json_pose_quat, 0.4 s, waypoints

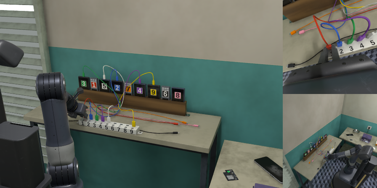R 457 124 900, 70 -5 -71, -6 -100 1, 15. Base. Camera -868 -686 1639, 87 32 -38, 34 -94 -2
{"arm": {"position": [0.457, 0.124, 0.900], "rotation": [0.017, 0.924, -0.025, 0.380], "gripper": 0.015}, "base": [0.000, 0.000, 0.000]}

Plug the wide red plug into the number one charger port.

{"arm": {"position": [0.457, 0.123, 0.880], "rotation": [0.011, 0.931, -0.011, 0.364], "gripper": 0.000}}
